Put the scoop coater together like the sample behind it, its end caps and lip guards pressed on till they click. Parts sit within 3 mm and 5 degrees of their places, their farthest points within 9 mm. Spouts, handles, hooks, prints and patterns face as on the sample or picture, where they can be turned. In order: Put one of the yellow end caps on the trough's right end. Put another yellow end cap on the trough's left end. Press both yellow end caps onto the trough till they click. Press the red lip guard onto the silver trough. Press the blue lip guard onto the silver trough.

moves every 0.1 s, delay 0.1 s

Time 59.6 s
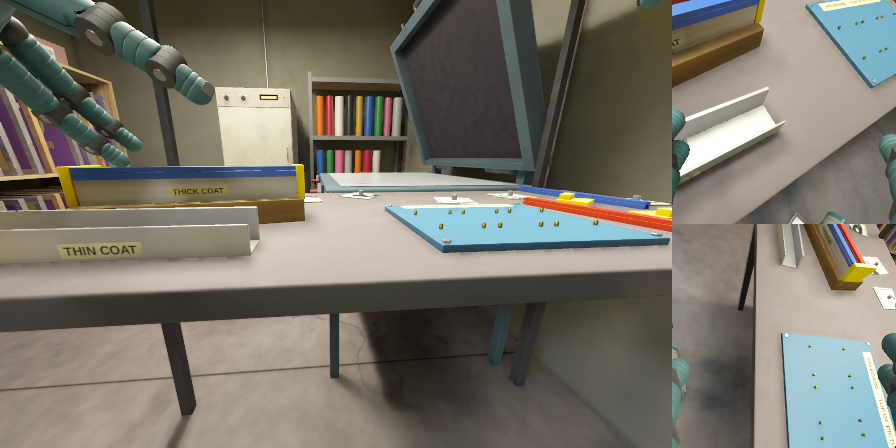C515 R574467295425563520494464593126t500425646i512574647m488574647e637490241 L458494301553566553583473451126t500575645i512426647m488426647e388509236 E475515

hold
R500497499e498505509 L500496500e496492498
R500490499e493509524 L500488500501500500500e490477493
R501481499501500501500e490506533 L500478499501500501500e488462489
R501475499e488497534 L500472499501500501500e490455488
R500472499501500500500e488489533 L501469499e492454488
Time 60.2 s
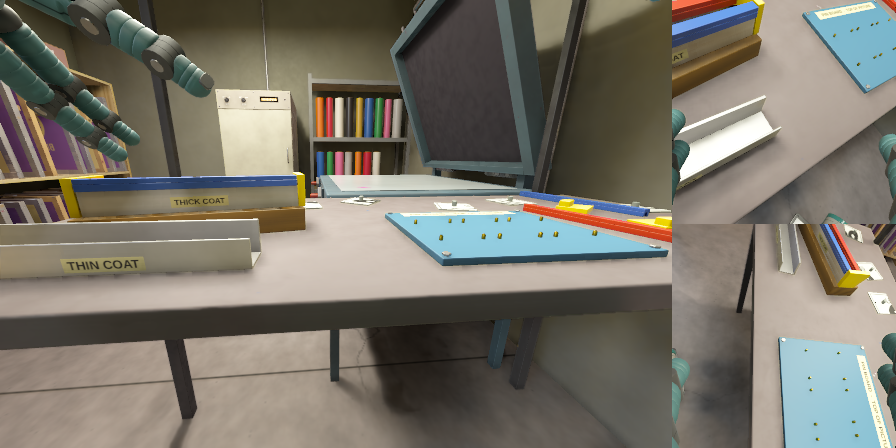C515 R574467294424562521495463593126t500425646i512574647m488574647e635498249 L458493300552566554583475450126t500575645i512426647m488426647e385505233 E475515

R500474500e489486526 L500473499e495460487
R500479500e491486518 L500478500500500500500e499465486
R500481500500499500500e490486515 L500481500e500467485
R499483501e488487515 L500484500e501469483
R498489503499500499500e488490511 L500492501499500499500e503473481
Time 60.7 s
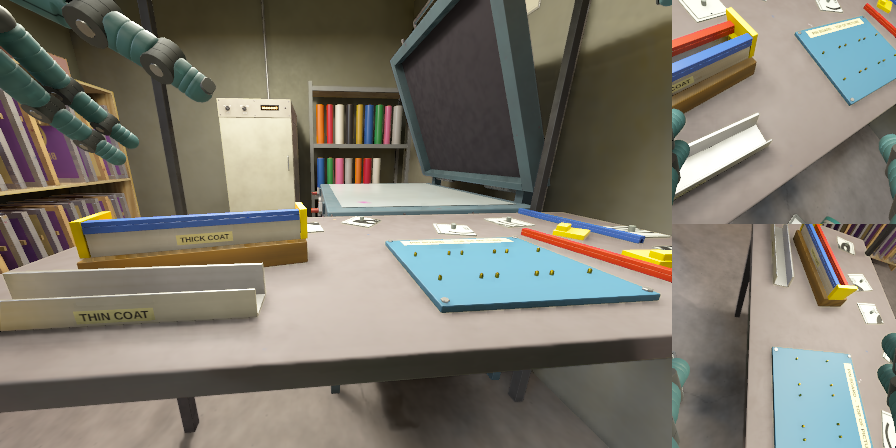C515 R575469292424562521494462592126t500425646i512574647m488574647e630506260 L459494298552566555583475450126t500575645i512426647m488426647e384499225 E475515

R498498504497500499500e492496505 L499503502498500499500e502485486
R499503502498500499500
R499503501
hold
hold
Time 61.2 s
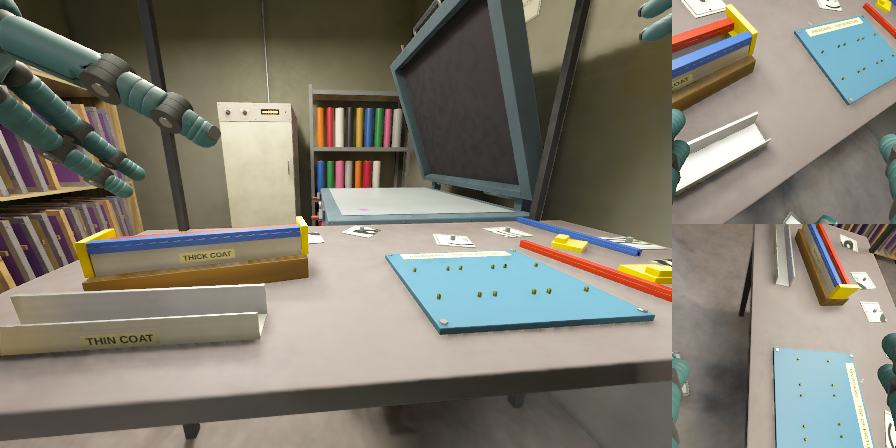C515 R575475293425563519494464593126t500425646i512574647m488574647e627511263 L459502298553566553583473451126t500575645i512426647m488426647e385498219 E475515

E502500
L500499500 E519504
E546509
E574514
E587516
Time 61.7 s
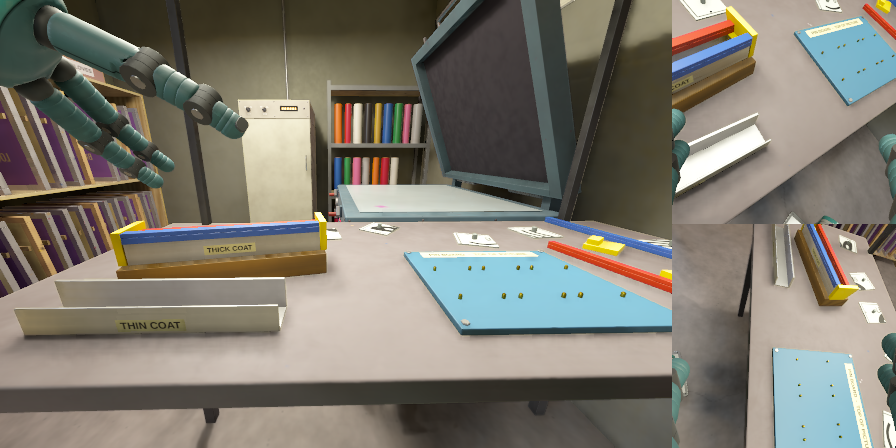C516 R582474284428563527504464593126t500425646i512574647m488574647e631510249 L467501302558566548577474442126t500575645i512426647m488426647e385497231 E481517

E579515
E551510
hold
hold
hold
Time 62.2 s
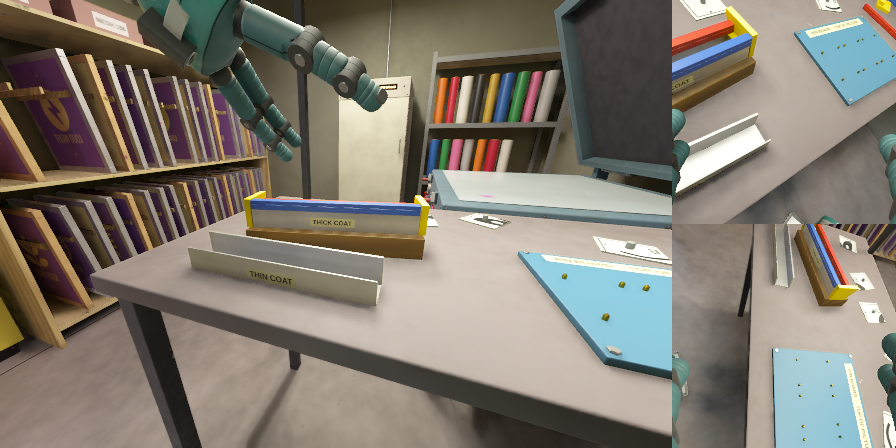C520 R597472255440563549533464587126t500425646i512574647m488574647e633508207 L494499308570566527555474421126t500575645i512426647m488426647e394496266 E500520

hold
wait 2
R498494503503500503500e501498495 L512503503497497500500t500495500i500505500m500505500
R495487507505501506500e503495489 L524506506494492501500t500488500i500512500m500512500
R492479513504504508500e507487484 L535508508492488502500t500488500i500512500m500512500
R490478519502507508500e509479480 L539509510490484503500t500490500i500511500m500511500
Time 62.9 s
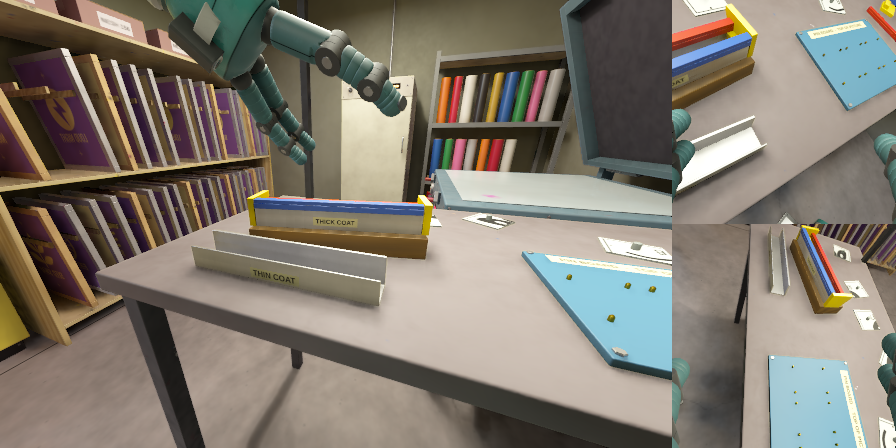C520 R596469256438559551535462586126t500425646i512574647m488574647e634507204 L499500309568568527559470425120t500569646i512432647m488432647e399495270 E500520

R494494526494513506500e509476477 L541509510488480503500t500493500i500511500m500511500
R499517531485519503500 L541509510488478502500t500495500i500510500m500510500
R505536533481521503500 L540511510488478502500t500495500i500504500m500504500
R508544533483521502500 L539508510490478502500t500494500i500503500m500503500
R510550531485520502500 L540510509490477501500t500496501i500506500m500506500
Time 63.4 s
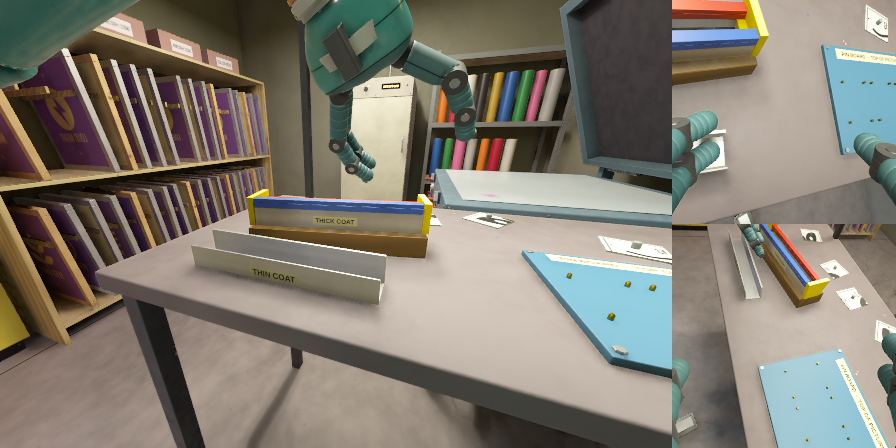C520 R595471271447563557559479578126t500425646i512574647m488574647e637496195 L520505315554577534582461457092t500557646i512448647m488448647e423492281 E500520

R510551530487519502500 L541510510491477501500t500501500i500501500m500501500
R510548528489517501500 L541510510493478501500t500499500i500502500m500502500
R509544526491515501500 L539509510494481500500t500485499i500510500m500510500
R506534521493512501500e501495502 L531508507496487500500t500498499i500499500m500499500
R504523516496508500500 L521505505498492500500
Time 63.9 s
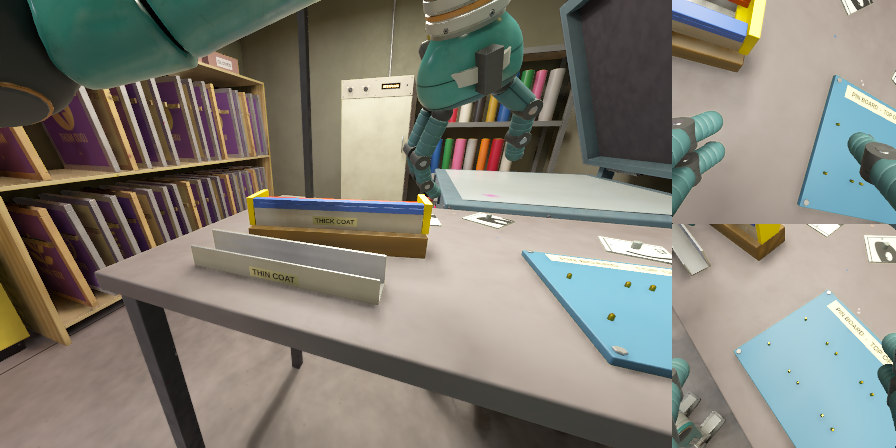C520 R600498286463574556582497557126t500425646i512574647m488574647e637496193 L541511320537584539592460499080t500550646i512453647m488453647e451487283 E500520

R502511508 L511502502500496500500
L503502501
R500500500500501500500
hold
hold
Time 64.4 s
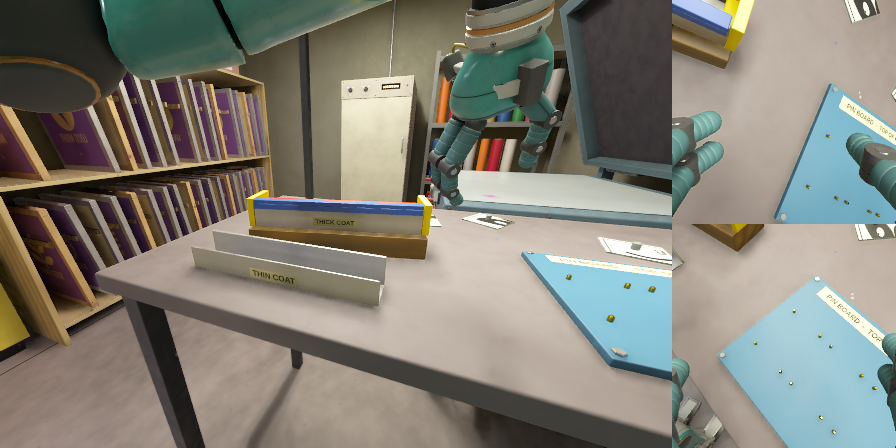C520 R602504290467576556586500551126t500425646i512574647m488574647e637496194 L547513322534585541592460507085t500552645i512450647m488450647e459485281 E500520

hold
B500498499
B501495496
B502492493
B503488490
B504485488
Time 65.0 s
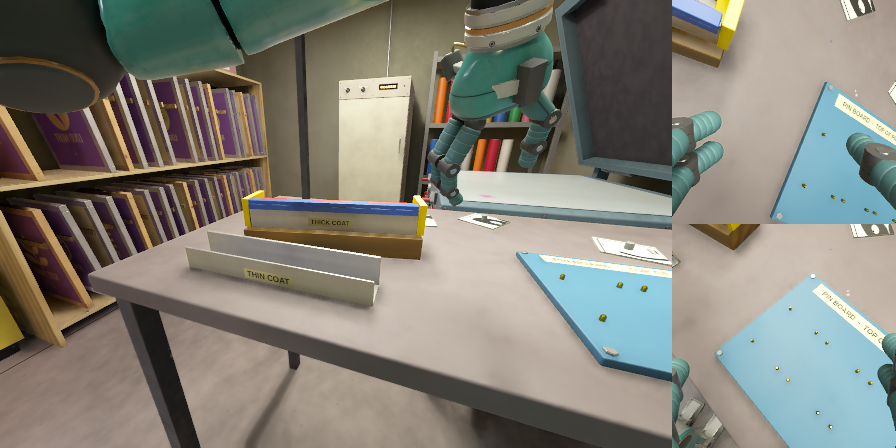C520 R601504290467576556586500551126t500425646i512574647m488574647e638496194 L547513322534585541591460506085t500552645i512450647m488450647e459485282 E500520

B505482485
B506478483
B506475481
B506473479
B507471476
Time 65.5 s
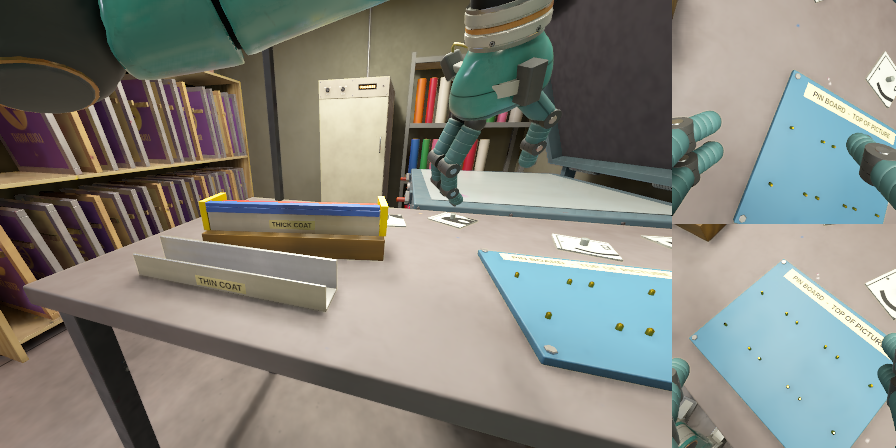C520 R601504290467576556586500551126t500425646i512574647m488574647e638495194 L547513322534585541591460506085t500552645i512450647m488450647e459485281 E500520

B508468474
B508466473
B508464472
B508463470
B509462469
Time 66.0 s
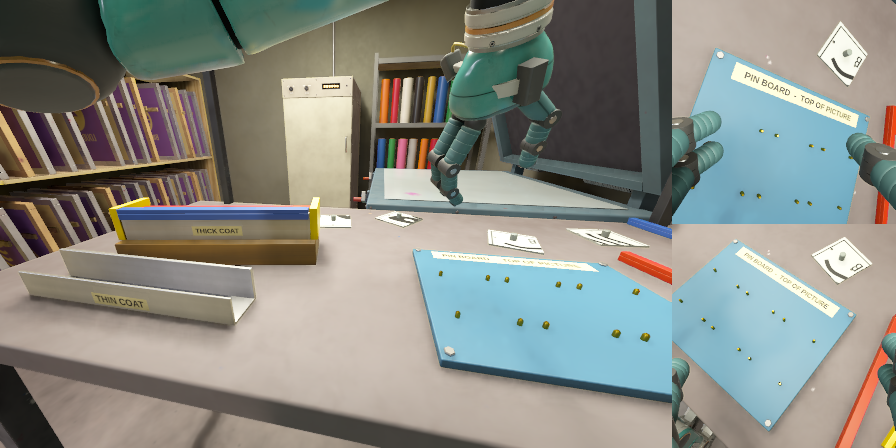C520 R601504290467576556586500551126t500425646i512574647m488574647e639495192 L547513322534585541592460506085t500552645i512450647m488450647e461485282 E500520

B509461469
B509460468
B509460468
B509460468
B509461469
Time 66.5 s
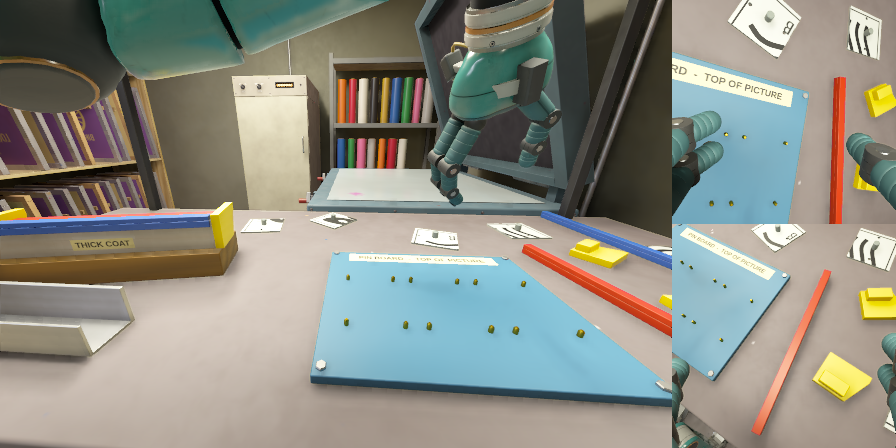C520 R601504290467576556586500551126t500425646i512574647m488574647e637496194 L547513322534585541592460507085t500552645i512450647m488450647e458485281 E500520

B509461469
B509462469
B509463470
B508465472
B507467474
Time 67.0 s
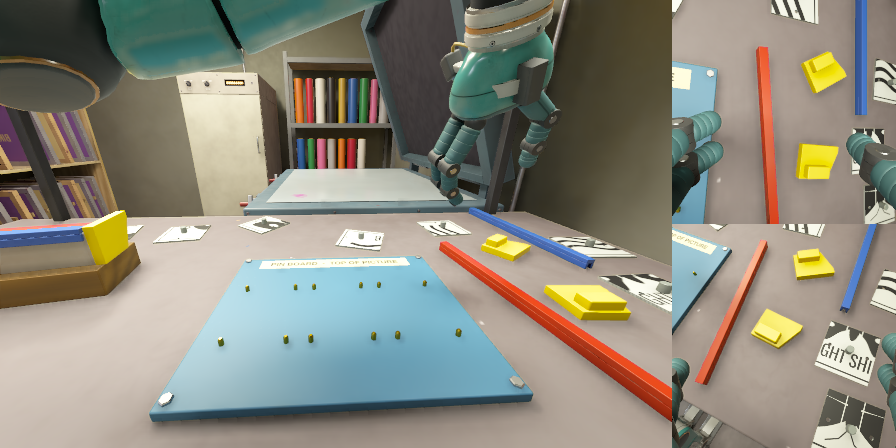C520 R601504290467576556586500551126t500425646i512574647m488574647e637496194 L547513322534585541592460507085t500552645i512450647m488450647e458485281 E500520

B507470475
B507472477
B507474479
B506476482
B505480484
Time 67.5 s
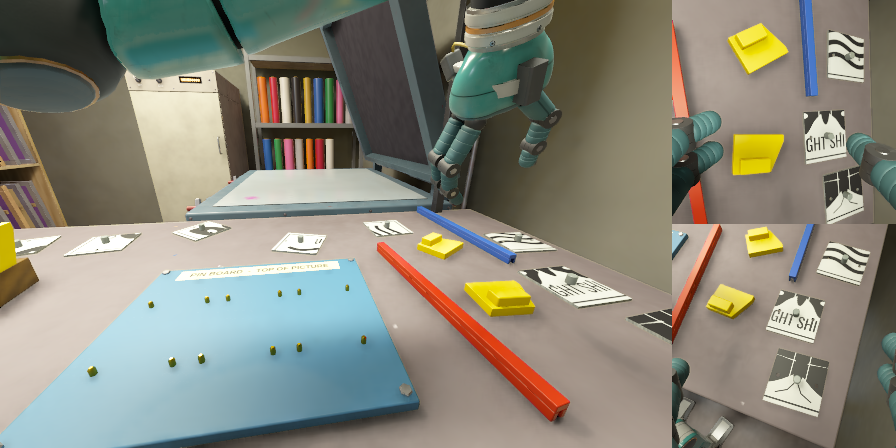C520 R601504290467576556586500551126t500425646i512574647m488574647e637496194 L547513322534585541592460506085t500552645i512450647m488450647e458485281 E500520

B504483486
B503486489
B502489492
B502493494
hold
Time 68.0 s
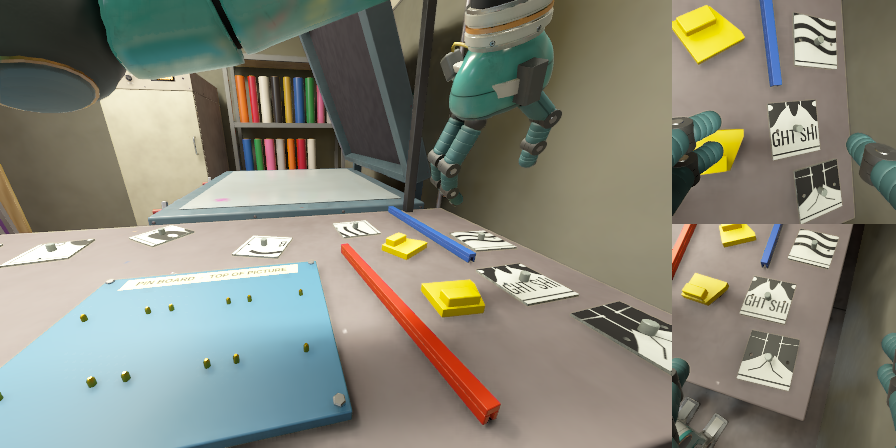C520 R601504290467576556586500551126t500425646i512574647m488574647e637496194 L547513322534585541592460506085t500552645i512450647m488450647e458485281 E500520

hold
hold
hold
hold
hold
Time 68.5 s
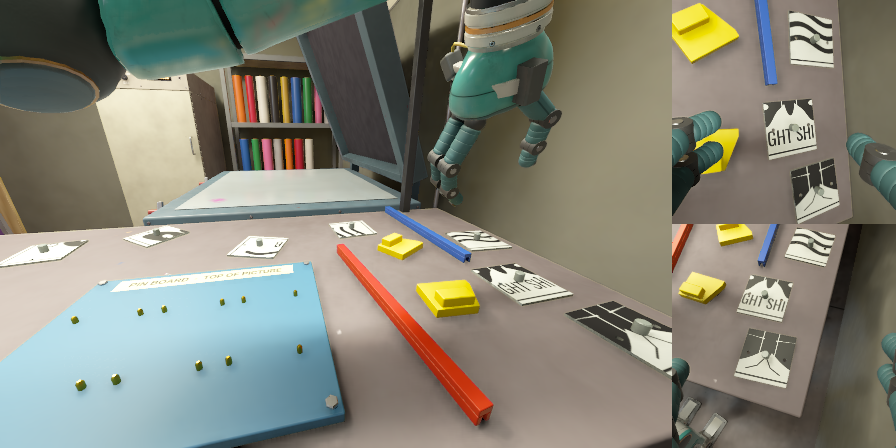C520 R601504290467576556586500551126t500425646i512574647m488574647e638496194 L547513322534585541591460506085t500552645i512450647m488450647e459485282 E500520

hold
L499501499
L497508497497500503500
L494517495493500506500
L493522493490500509500
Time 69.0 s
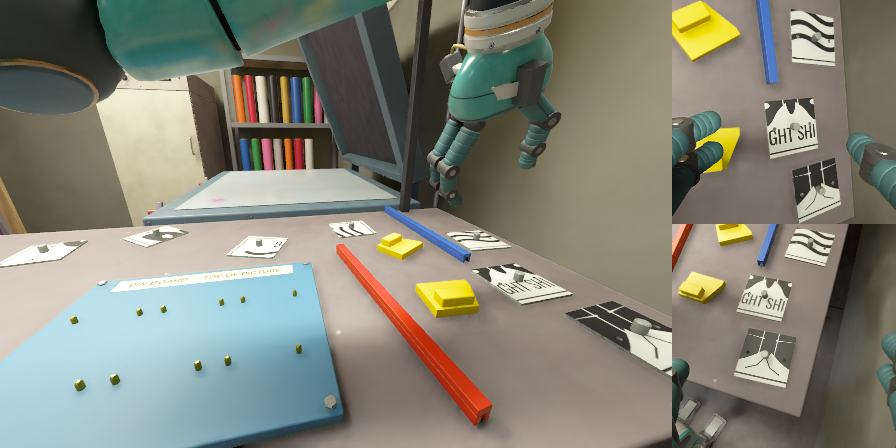C520 R601504290467576556586500551126t500425646i512574647m488574647e637495194 L546514321533586539592462507085t500552645i512450647m488450647e458485281 E500520

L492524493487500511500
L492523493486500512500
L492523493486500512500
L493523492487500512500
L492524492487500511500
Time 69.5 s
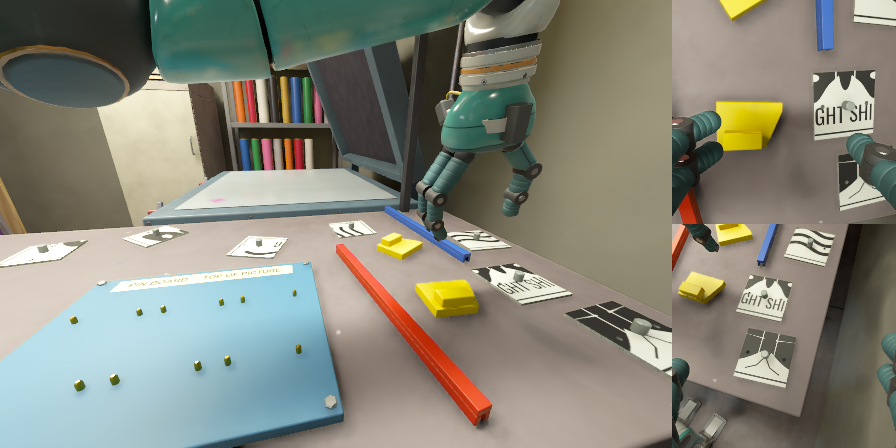C520 R601504290467576556586500551126t500425646i512574647m488574647e637495194 L542527317515597518598483513085t500552645i512450647m488450647e466485280 E500520

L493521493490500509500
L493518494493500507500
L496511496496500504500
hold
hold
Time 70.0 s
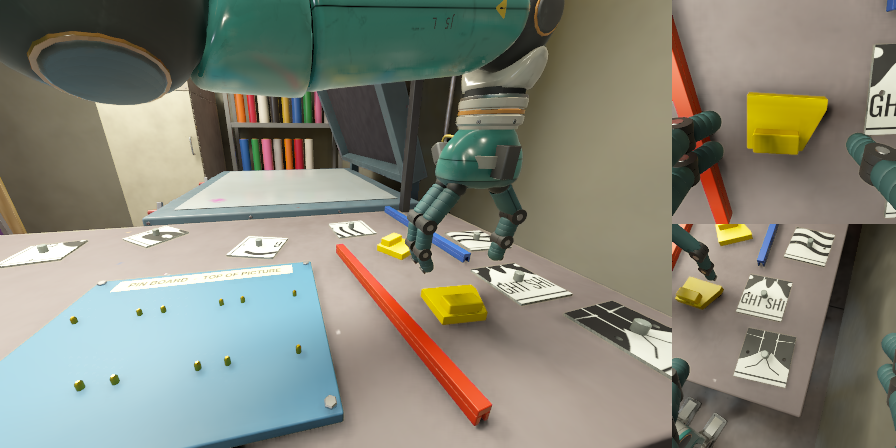C520 R601504290467576556586500551126t500425646i512574647m488574647e637495194 L538537313500600502599500515085t500552645i512450647m488450647e473485277 E500520

hold
L506501478500501500500
L510502460500502500500
L507501469
L502500489
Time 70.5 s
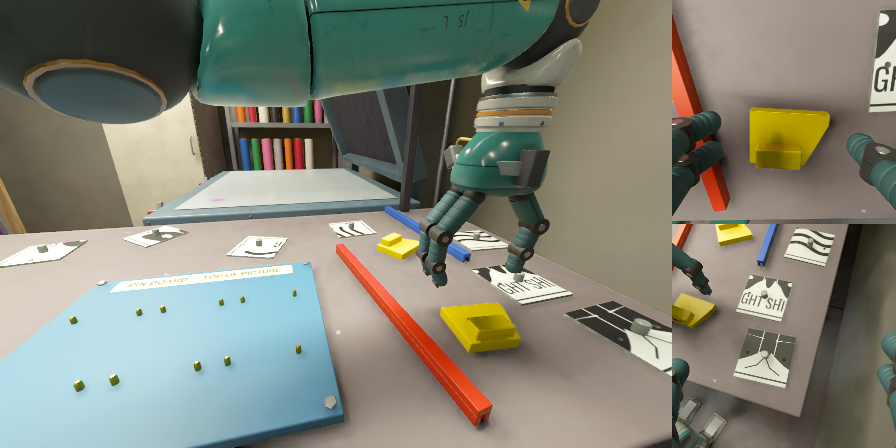C520 R601504290467576556586500551126t500425646i512574647m488574647e637495194 L540537304500600502599500513085t500552645i512450647m488450647e472488276 E500520

hold
hold
L501518497e501513496
L502534493e501522493
L502534494
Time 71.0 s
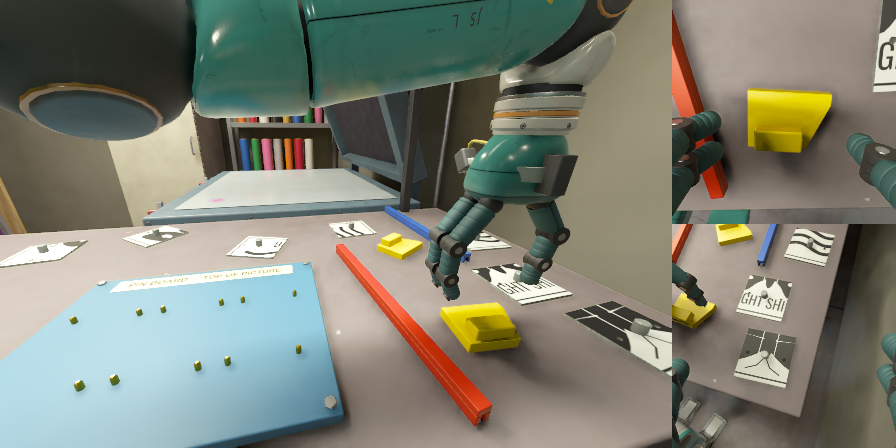C520 R601504290467576556586500551126t500425646i512574647m488574647e637496194 L541540301500600502599500513085t500552645i512450647m488450647e471490276 E500520

L501521498
L500511500
hold
hold
L500500500
L500502500
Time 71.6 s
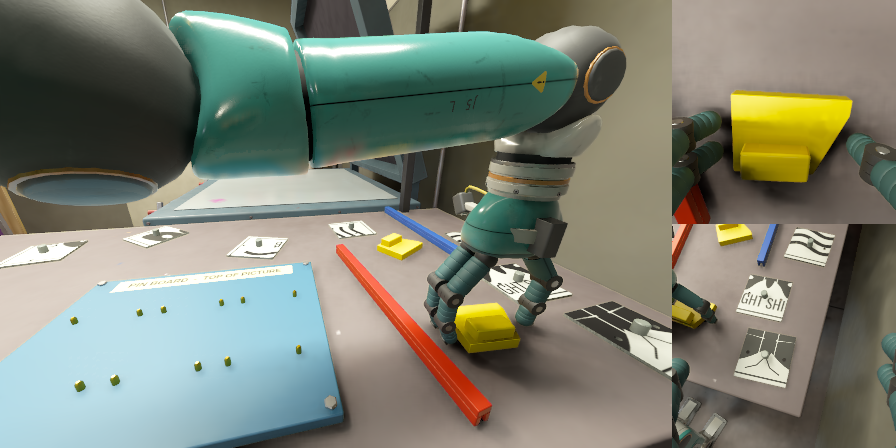C520 R601504290467576556586500551126t500425646i512574647m488574647e637496194 L541550300500600502599500513085t500552645i512450647m488450647e471496274 E500520

L500504500
L500506500
L500500500
hold
Lm500499500
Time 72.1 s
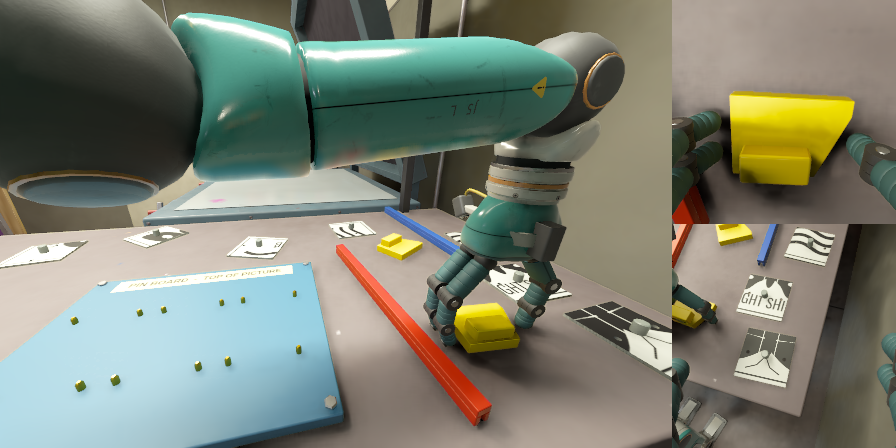C520 R601505290467576556586500551126t500425646i512574647m488574647e637496194 L541551300500600501599500513085t500552645i512450647m488449647e472496274 E500520

hold
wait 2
Lt500497500i500502500m500502500
L500500499t500489500i500510500m500511500
Lt500488500i500511500m500512500
Lt500491500i500511500m500512500
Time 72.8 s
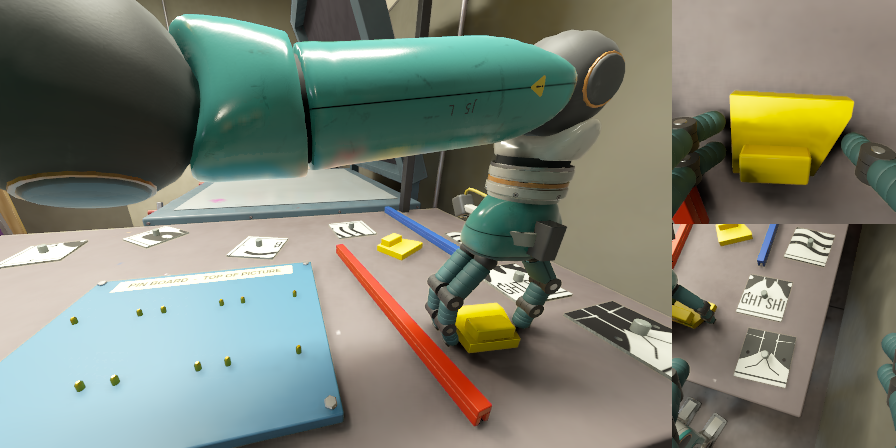C520 R601504290467576556586500551126t500425646i512574647m488574647e637496194 L541551299500600502599500513069t500544645i512457647m488457647e471496274 E500520

Lt500495500i500511500m500511500
L500500500t500501500i500504499m500504499
Lt500486498i500512498m500512498
L500500500t500472494i500520496m500519496
Lt500468493i500521496m500521496
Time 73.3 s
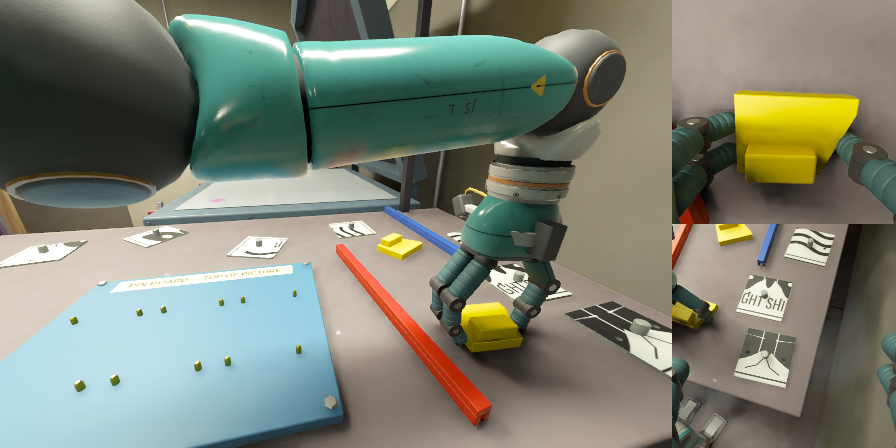C520 R601505290467576556586500551126t500425646i512574647m488574647e637496194 L541551299500600502599500513064t500543645i512462646m488462646e471496274 E500520

Lt500465491i500527494m500527495
Li500528493m500527494
hold
R498500501t500504500i500496500m500496500 L500499500i500528494
R487499505498501502500t500512500i500488500m500488500 L500492500
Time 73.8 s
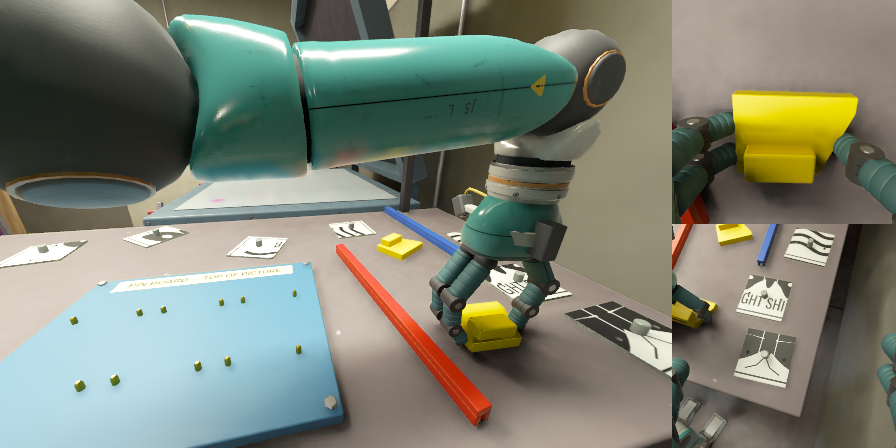C520 R601504290467576556586500551126t500425646i512574647m488574647e637496194 L541551299500600502599500513062t500541645i512462646m488462646e471496274 E500520

R474497509496502504500 L500484500500501500500
R463495513494502506500t500510499i500490499m500490499 L497475501499505497500
R456495516492503508500t500507500i500489500m500489500 L494469503498511493500
R452494517491504509500t500506500i500489500m500489500 L489470505499516490500
R452494517490504510500t500506500i500488500m500488500 L484475507499519488500
